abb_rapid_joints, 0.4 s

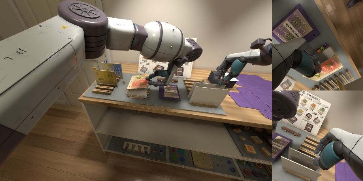R joints 111 67 -57 114 -110 74 -132, 756 -310 157, 6 17 -98, 100 0 6, 13, tips 21 41 153, 30 75 155, 5 75 154. L joints 142 5 -112 72 93 -106 -31, 790 35 96, 4 96 -29, 0 29 96, 0, tips 21 -48 152, 30 -67 154, 5 -67 154. Torso joints 272. Base. Camera 265 15 414, 78 15 -61, 18 -98 0
T_ROB_R: MoveAbsJ [111.0,67.3,-57.4,114.3,-110.3,74.1,-131.7], vmax, fine, tool0;
T_ROB_R: g_MoveTo 13.4;
T_ROB_R: Set_thumb [21.2,41.2,153.2];
T_ROB_R: Set_index [30.0,74.8,154.7];
T_ROB_R: Set_middle [5.3,75.1,154.1];
T_ROB_L: MoveAbsJ [141.7,4.9,-112.5,72.1,92.7,-106.4,-30.6], vmax, fine, tool0;
T_ROB_L: g_MoveTo 0.0;
T_ROB_L: Set_thumb [21.5,-48.2,152.4];
T_ROB_L: Set_index [30.2,-67.0,154.0];
T_ROB_L: Set_middle [5.3,-66.8,154.2];
Set_torso [271.8];
Set_base [0.0,0.0,0.0];

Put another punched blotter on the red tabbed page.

T_ROB_R: MoveAbsJ [109.4,66.2,-58.2,115.7,-113.0,73.4,-129.1], vmax, fine, tool0;
T_ROB_R: g_MoveTo 13.2;
T_ROB_R: Set_thumb [21.3,40.8,153.0];
T_ROB_R: Set_index [30.0,74.7,154.7];
T_ROB_L: MoveAbsJ [141.1,4.7,-112.5,71.7,92.4,-106.1,-30.5], vmax, fine, tool0;
T_ROB_L: Set_thumb [23.2,-58.6,148.4];
T_ROB_L: Set_index [29.5,-60.1,151.3];
T_ROB_L: Set_middle [5.8,-63.1,152.6];
Set_base [0.2,-0.1,0.0];
